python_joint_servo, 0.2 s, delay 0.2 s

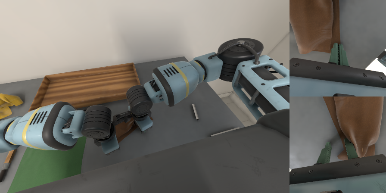R joints 110 22 -108 117 81 -73 -11, 363 -50 15, 0 1 -100, 95 30 0, 37. L joints 90 28 -90 127 69 -93 19, 320 74 13, 0 0 -100, -98 -19 0, 2. Torso joints 451. Base. Head -14 52. Camera 160 -19 499, 60 -15 -78, -25 -97 0
right.servo_j([1.922, 0.376, -1.886, 2.037, 1.409, -1.282, -0.192])
right.gripper.move(0.037)
left.servo_j([1.569, 0.489, -1.572, 2.212, 1.201, -1.626, 0.336])
left.gripper.move(0.002)
torso.move(0.451)
base.move(0.000, 0.000, 0.000)
head.move(-0.250, 0.901)

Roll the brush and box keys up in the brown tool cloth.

right.servo_j([1.922, 0.366, -1.885, 2.032, 1.411, -1.283, -0.218])
left.servo_j([1.566, 0.489, -1.575, 2.210, 1.200, -1.624, 0.335])
left.gripper.move(0.003)
